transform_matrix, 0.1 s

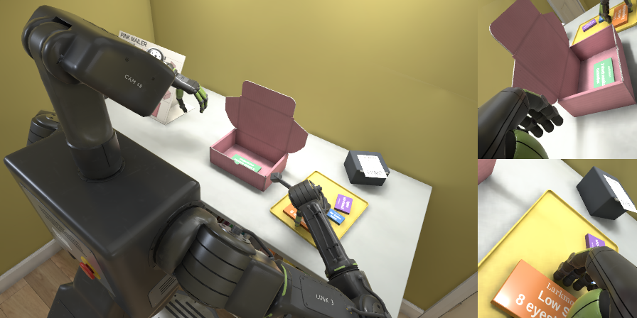R 475 -228 839, 0 1 -100, 99 -14 0, 66, tips 15 7 124, 21 88 125, 4 88 125, -12 90 122, -27 91 109. L 549 317 968, 9 -19 -98, -43 88 -21, 52, tips 15 -13 124, 21 -80 125, 4 -80 125, -13 -81 122, -27 -83 109. Base. Camera -123 -347 1565, 62 41 -67, 59 -80 7
right matrix: 0.138 0.990 -0.002 0.475 0.990 -0.138 0.007 -0.228 0.007 -0.003 -1.000 0.839; gripper: 0.066; thumb: 0.015 0.007 0.124; index: 0.021 0.088 0.125; middle: 0.004 0.088 0.125; ring: -0.012 0.090 0.122; little: -0.027 0.091 0.109
left matrix: -0.899 -0.430 0.086 0.549 -0.439 0.878 -0.190 0.317 0.006 -0.209 -0.978 0.968; gripper: 0.052; thumb: 0.015 -0.013 0.124; index: 0.021 -0.080 0.125; middle: 0.004 -0.080 0.125; ring: -0.013 -0.081 0.122; little: -0.027 -0.083 0.109
base: 0.000 0.000 0.000

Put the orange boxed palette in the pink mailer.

right matrix: 0.139 0.990 0.000 0.476 0.990 -0.139 0.008 -0.228 0.008 -0.001 -1.000 0.836; gripper: 0.069; thumb: 0.015 0.005 0.124
left matrix: -0.899 -0.430 0.086 0.549 -0.439 0.878 -0.191 0.317 0.007 -0.209 -0.978 0.967; ring: -0.012 -0.081 0.122
